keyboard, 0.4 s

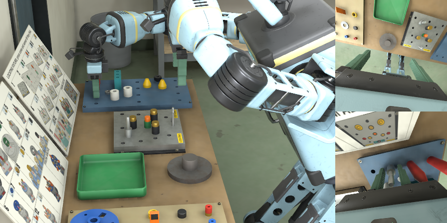R -250 836 1746, -1 100 1, -9 -1 100, 35. L 28 574 1320, 0 100 0, -9 0 100, 110. Base. Camera 855, 0 46 89, 100 0 0

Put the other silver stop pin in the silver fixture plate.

R> x32
